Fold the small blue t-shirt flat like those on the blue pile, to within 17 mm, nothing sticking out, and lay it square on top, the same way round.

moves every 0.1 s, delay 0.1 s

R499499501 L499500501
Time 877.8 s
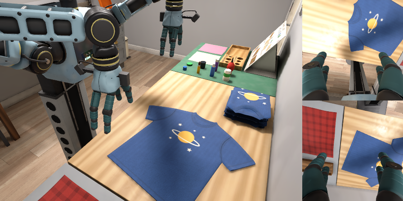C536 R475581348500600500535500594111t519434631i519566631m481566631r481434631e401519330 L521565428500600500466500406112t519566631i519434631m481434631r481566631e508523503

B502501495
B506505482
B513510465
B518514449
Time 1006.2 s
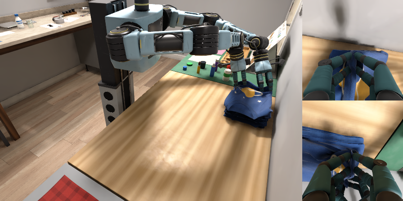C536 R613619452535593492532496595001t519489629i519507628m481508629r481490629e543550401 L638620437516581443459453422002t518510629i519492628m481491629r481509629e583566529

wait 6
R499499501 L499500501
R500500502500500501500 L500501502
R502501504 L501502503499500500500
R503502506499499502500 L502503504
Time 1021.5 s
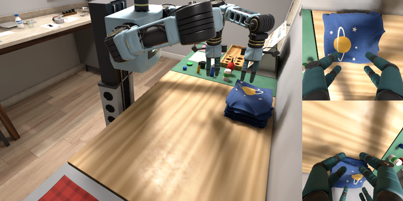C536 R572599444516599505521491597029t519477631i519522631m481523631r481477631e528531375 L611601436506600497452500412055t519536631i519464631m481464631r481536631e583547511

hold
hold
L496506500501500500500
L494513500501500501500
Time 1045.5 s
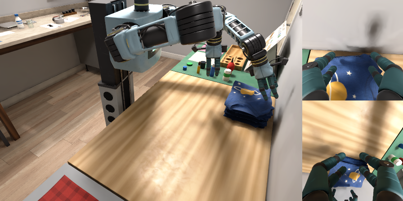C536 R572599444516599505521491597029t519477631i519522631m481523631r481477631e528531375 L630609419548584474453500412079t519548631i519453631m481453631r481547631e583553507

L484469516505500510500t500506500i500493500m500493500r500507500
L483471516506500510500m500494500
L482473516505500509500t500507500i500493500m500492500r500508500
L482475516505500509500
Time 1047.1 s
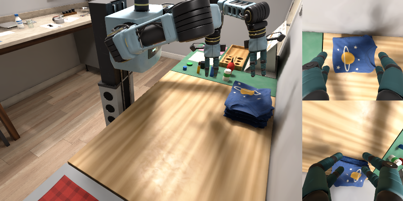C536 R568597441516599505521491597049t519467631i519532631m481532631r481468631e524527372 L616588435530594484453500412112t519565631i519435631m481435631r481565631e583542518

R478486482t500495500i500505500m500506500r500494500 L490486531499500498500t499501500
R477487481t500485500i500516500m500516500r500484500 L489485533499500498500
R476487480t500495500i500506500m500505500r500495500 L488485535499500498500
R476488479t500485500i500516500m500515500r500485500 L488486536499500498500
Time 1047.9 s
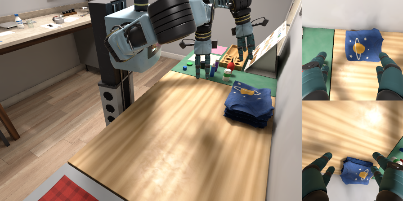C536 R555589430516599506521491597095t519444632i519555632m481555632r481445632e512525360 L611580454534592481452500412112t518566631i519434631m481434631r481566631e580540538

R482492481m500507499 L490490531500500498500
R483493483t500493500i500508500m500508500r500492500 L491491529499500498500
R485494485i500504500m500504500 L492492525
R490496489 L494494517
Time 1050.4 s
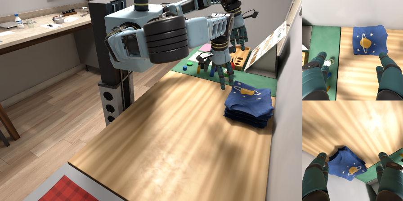C536 R573594420521596517465491593111t519434631i519566631m481566631r481434631e510535354 L607576467537591480452500412112t518566631i519434631m481434631r481566631e574541552

R540513494501478495500
R543514493501478494500
R544515493501477494500
R544515492500478494500
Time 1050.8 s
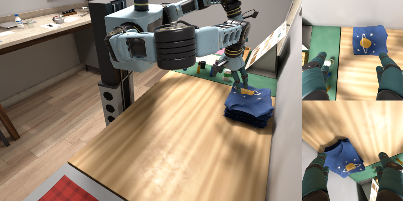C536 R584597418520595522446492584111t519434631i519566631m481566631r481434631e514539355 L607576467537591480452500412112t518566631i519434631m481434631r481566631e574541552

R543515493500479494500
R539516494500480494500
R534517495500482495500
R527517496500485496500
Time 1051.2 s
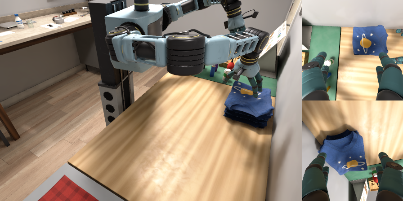C536 R599603416519594528426496567111t519434631i519566631m481566631r481434631e522546360 L607576467537591480452500412112t518566631i519434631m481434631r481566631e574541552

R520517497500488496500
R514516499500491497500
R511516500500492497500
R508516500500493498500
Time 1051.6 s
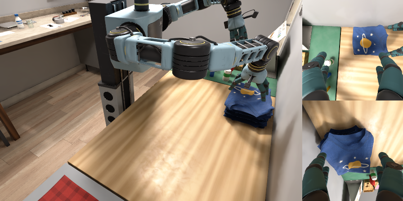C536 R604608415519594530419498558111t519434631i519566631m481566631r481434631e525550363 L607576467537591480452500412112t518566631i519434631m481434631r481566631e574541552

R507516500500493498500
R506516500500494498500
R506516499500495498500
R504515500500496499500
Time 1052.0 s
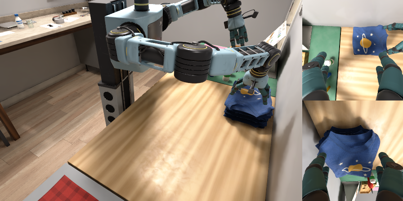C536 R607614415518593532414499552111t519434631i519566631m481566631r481434631e528554365 L607576467537591480452500412112t518566631i519434631m481434631r481566631e574541552

R503515500500496499500
R502514500
R501514500500498499500
R501513500
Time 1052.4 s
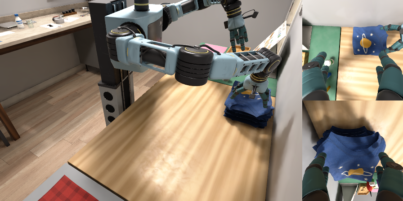C536 R608618415518593532413500549111t519434631i519566631m481566631r481434631e529556366 L607576467537591480452500412112t518566631i519434631m481434631r481566631e574541552

R500511500
R500508500
hold
hold
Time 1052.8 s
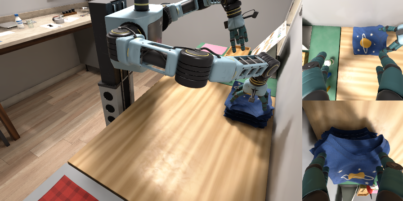C536 R609621415518593532412500548111t519434631i519566631m481566631r481434631e529558367 L607576467537591480452500412112t518566631i519434631m481434631r481566631e574541552

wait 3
R498500500
R498501500
R498502499
R499502499
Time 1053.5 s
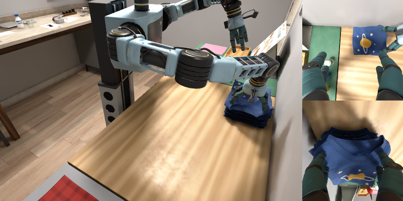C536 R609622415518593532412500548111t519434631i519566631m481566631r481434631e529558367 L607576467537591480452500412112t518566631i519434631m481434631r481566631e574541552

R499502500
R499502500
hold
hold
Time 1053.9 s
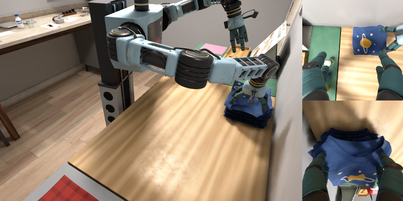C536 R609623415518593532412500548111t519434631i519566631m481566631r481434631e529559367 L607576467537591480452500412112t518566631i519434631m481434631r481566631e574541552

hold
R499500500
hold
R499501500
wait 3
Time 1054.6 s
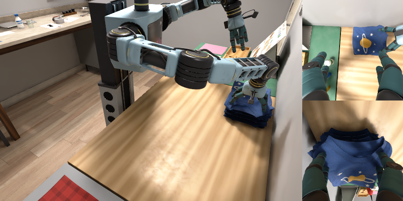C536 R609623415518593532412500548111t519434631i519566631m481566631r481434631e529559367 L607576467537591480452500412112t518566631i519434631m481434631r481566631e574541552

hold
R498500500
hold
R498501500
R499501500
R499501500
R499501500
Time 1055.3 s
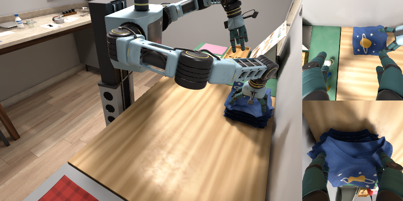C536 R609624415518593532412500548111t519434631i519566631m481566631r481434631e529559367 L607576467537591480452500412112t518566631i519434631m481434631r481566631e574541552

R499501500
hold
hold
R498501500
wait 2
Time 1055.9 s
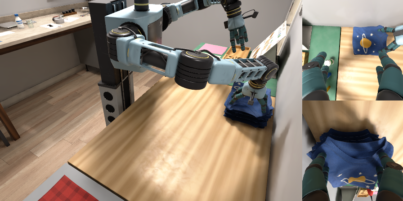C536 R609624415518593532412500548111t519434631i519566631m481566631r481434631e529559367 L607576467537591480452500412112t518566631i519434631m481434631r481566631e574541552

hold
R499500500
R499501500t500501499
hold
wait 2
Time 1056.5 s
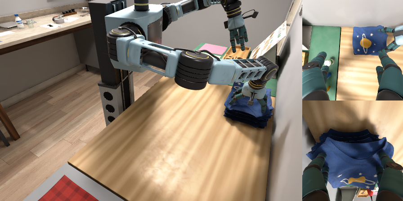C536 R609625415518593532412500548111t519434631i519566631m481566631r481434631e529560367 L607576467537591480452500412112t518566631i519434631m481434631r481566631e574541552

hold
R499501500
Rt500500501
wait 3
Ri500498501m500499500r500501500
Rt500506502i500491503m500492503r500509503
Rt500512503i500481505m500482504r500518504
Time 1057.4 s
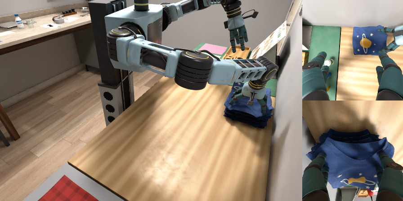C536 R609625415518593532412500548111t519434631i519566631m481565632r481434632e529560367 L607576467537591480452500412112t518566631i519434631m481434631r481566631e574541552

R500501499t500521505i500467506m500469505r500531505
Rt500529504i500453502m500456501r500544501
R501502499t500528501i500453497m500459496r500541496
R502503499t500522499i500461495m500470494r500529494
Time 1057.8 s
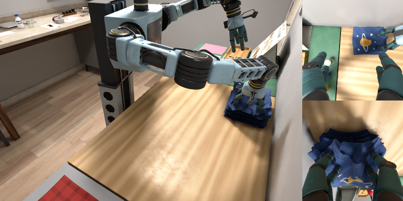C536 R608624415518593532412500548069t518456636i519541636m481532637r481470637e530560367 L607576467537591480452500412112t518566631i519434631m481434631r481566631e574541552

R502503498t500527490i500462481m500471482r500527482
R501502499t500523491i500477486m500483487r500516487
R500501499t500509495i500499496m500499496r500500496
Rt500478503i500533508m500525504r500475504
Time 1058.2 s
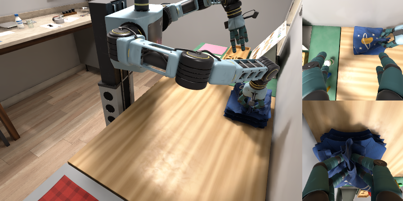C536 R610625415518593532412500548005t518482629i519504624m481512628r481488628e530560368 L607577467537591480452500412112t518566631i519434631m481434631r481566631e574541552

Rt500465503i500551507m500543504r500457504
Rt500465501i500546504m500545501r500457502
Rt500474498i500537498m500530499r500472499
Rt500488498i500526495m500513498r500487498
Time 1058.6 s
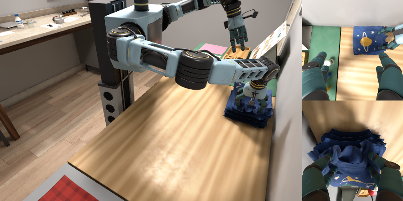C536 R610625415518593532412500548084t518447632i519547633m481551632r481450633e530560368 L607576467537591480452500412112t518566631i519434631m481434631r481566631e574541552

R499500500t500497499i500519495m500503499
Rt500502500i500511496
Rt500504501i500494502m500496501r500504501
Rt500508502i500482505m500490502r500511502
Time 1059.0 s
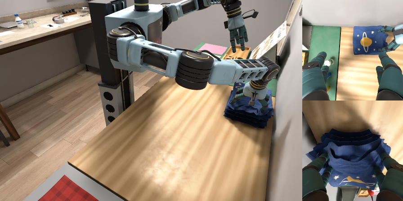C536 R610625415518593532412500548111t518441631i519568628m481558631r481442631e530560368 L607576467537591480452500412112t518566631i519434631m481434631r481566631e574541552

Rt500509502i500478505m500487502r500513502
Rt500505501i500486503m500492501r500508501
Ri500494501m500498500r500502500
Rt500500499i500499499r500499499
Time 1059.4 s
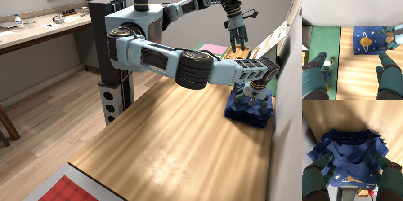C536 R610625415518593532412500548086t518449632i519551632m481549633r481452633e530560368 L607576467537591480452500412112t518566631i519434631m481434631r481566631e574541552

Rm500502499r500498499
R499498500t500499499i500501499m500503499r500497499
R499496500t500498499i500502499m500504499r500496499
R498492500t500493500i500508499m500509499r500490499
R498490500t500494500i500506499m500507499r500492499
R498487499t500493500i500508499m500508499r500491499
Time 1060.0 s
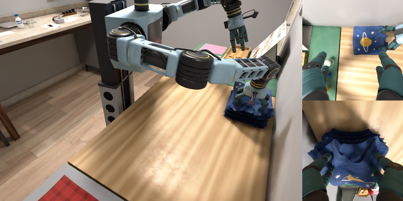C536 R610624415518593532412500548094t518444631i519555631m481554632r481446632e530559368 L607576467537591480452500412112t518566631i519434631m481434631r481566631e574541552

R497485499t500498500i500503500m500503500r500497500
R497483498t500496500i500505500m500505500r500495500
R496481498t500499500i500502500m500502500r500498500
R496480496t500496500i500505500m500505500r500495500
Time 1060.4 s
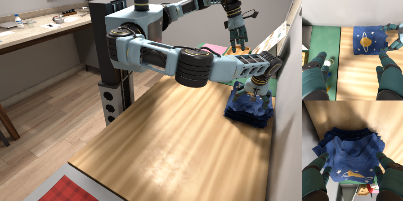C536 R609619414518593532412500548106t518439631i519561631m481560631r481440631e529557367 L607576467537591480452500412112t518566631i519434631m481434631r481566631e574541552

R495480495t500498500i500502500m500502500r500498500
R494480494t500496500i500504500m500504500r500495500
R494481494501499500500m500503500r500497500
R495485495
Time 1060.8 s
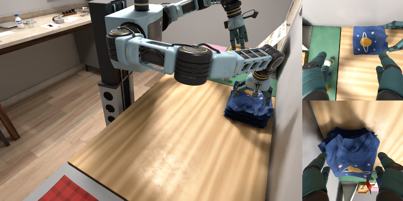C536 R608613413518593532412500548111t518435631i519565631m481564631r481435631e528555365 L607576467537591480452500412112t518566631i519434631m481434631r481566631e574541552

hold
R497496498500500500500
R498498500
hold
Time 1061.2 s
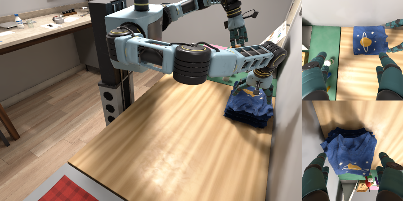C536 R607610411518593533412500548111t518434631i519566631m481566631r481434631e527553364 L607576467537591480452500412112t518566631i519434631m481434631r481566631e574541552

hold
R499500500t500501500i500498500m500499500r500501500
R500503501t500504501i500494502m500494502r500506502
R502507502t500512504i500481505m500481505r500519505
R503511504t500504500i500497500m500496500r500504500
R504513504t501500500i500498500m500499500r500501500
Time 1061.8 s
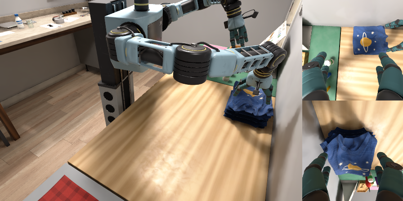C536 R608611412518593533412500548105t518438633i519560633m481560633r481440633e527554364 L607576467537591480452500412112t518566631i519434631m481434631r481566631e574541552

R504515504t500508501i500486502m500486502r500513502
R503516504t500501500i500498500m500498500r500501500
R502517504t500513502i500480502m500480502r500520502
R502517503t500497498i500504498m500505498r500495498
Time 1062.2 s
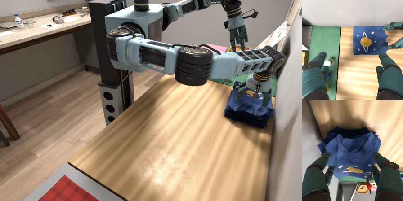C536 R609615413518593533412500548089t518445634i519550635m481550635r481449635e529556366 L607576467537591480452500412112t518566631i519434631m481434631r481566631e574541552

R501517503t500509500i500487500m500487500r500513500
R501516502t500491497i500515496m500515496r500486496
R500514502
R500512501t500491498
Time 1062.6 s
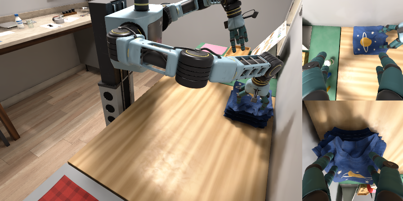C536 R610621414518593533412500548080t518449633i519545634m481546634r481454635e530559368 L607576467537591480452500412112t518566631i519434631m481434631r481566631e574541552

Rm500507498
R499505500
hold
hold
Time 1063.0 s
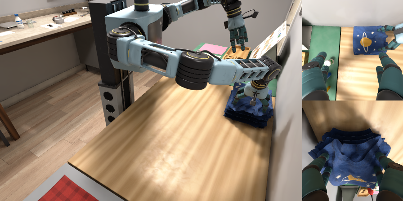C536 R610624414518593533412500548103t518440631i519559631m481560631r481441632e530560368 L607576467537591480452500412112t518566631i519434631m481434631r481566631e574541552

hold
hold
R498500500
hold
hold
R499501500
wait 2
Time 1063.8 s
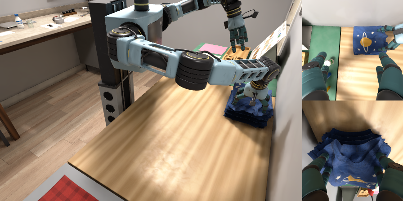C536 R610625414518593533412500548103t518440631i519559631m481560631r481441631e530560368 L607576467537591480452500412112t518566631i519434631m481434631r481566631e574541552

Ri500501500
hold
hold
R498501500t501500500
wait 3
Rt500499500i500502500m500502500r500498500
Ri500503500
Rt500497500i500505500m500503500r500497500
hold
Rt500495500i500505500m500502500r500497500
R498501500
Rt500495499i500505499m500503500r500497500
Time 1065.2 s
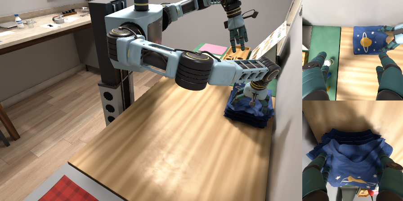C536 R610625414518593533412500548111t519435631i519565631m481564631r481437631e530561368 L607576467537591480452500412112t518566631i519434631m481434631r481566631e574541552

R498501501
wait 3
Rt499500500i500500499
Rt500501500i500499500
hold
